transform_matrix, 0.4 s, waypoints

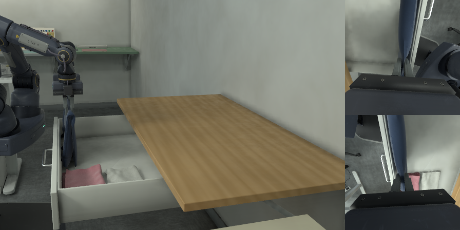R 401 -299 961, 0 0 -100, 97 26 0, 10. L 353 -126 960, 0 0 -100, -97 -26 0, 7. Base. Camera 744 -1659 1354, 4 96 -28, 100 -4 3
right matrix: -0.261 0.965 0.003 0.401 0.965 0.261 0.001 -0.299 0.000 0.003 -1.000 0.961; gripper: 0.010
left matrix: 0.262 -0.965 -0.003 0.353 -0.965 -0.262 0.003 -0.126 -0.004 0.002 -1.000 0.960; gripper: 0.007
base: 0.000 0.000 0.000

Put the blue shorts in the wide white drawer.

right matrix: -0.263 0.955 0.137 0.531 0.965 0.260 0.040 -0.263 0.003 0.143 -0.990 0.900; gripper: 0.007
left matrix: 0.261 -0.955 0.138 0.483 -0.965 -0.258 0.038 -0.091 -0.001 -0.143 -0.990 0.899; gripper: 0.006
